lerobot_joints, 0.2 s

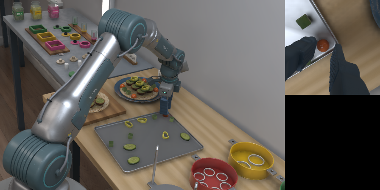R joints -5 47 79 4 43 72, 725 75 41, 18 7 -98, 92 34 19, 27. Torso joints 167. Base. Camera -392 -594 868, 70 50 -52, 62 -78 9
{"j1.pos": -5.2, "j2.pos": 47.3, "j3.pos": 79.2, "j4.pos": 4.1, "j5.pos": 42.8, "j6.pos": 71.9, "grip.pos": 31, "t1.pos": 166.9, "forward.pos": 0.0, "left.pos": 0.0, "turn_left.pos": 0.0}

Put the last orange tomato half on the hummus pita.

{"j1.pos": -4.9, "j2.pos": 47.9, "j3.pos": 80.3, "j4.pos": 5.0, "j5.pos": 41.2, "j6.pos": 71.1, "grip.pos": 31, "t1.pos": 166.8, "forward.pos": 0.0, "left.pos": -0.1, "turn_left.pos": 0.0}
